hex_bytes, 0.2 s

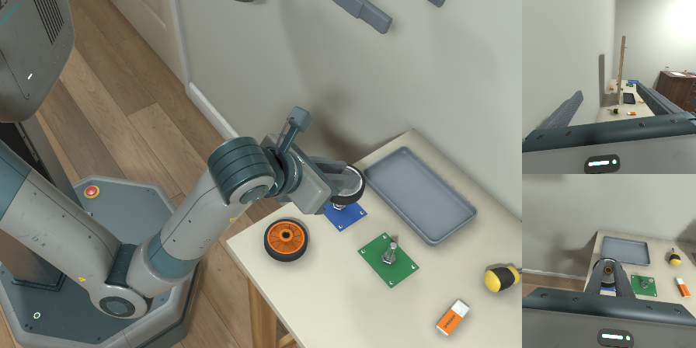R 129 716 521, 63 64 44, 57 0 -82, 23. L 213 490 656, 65 9 -75, -73 -18 -66, 128. Camera 1619, -1 81 59, 100 1 0

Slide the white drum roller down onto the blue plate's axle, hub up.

7FA7FB807800800800FFB8007FF7FF800800800000
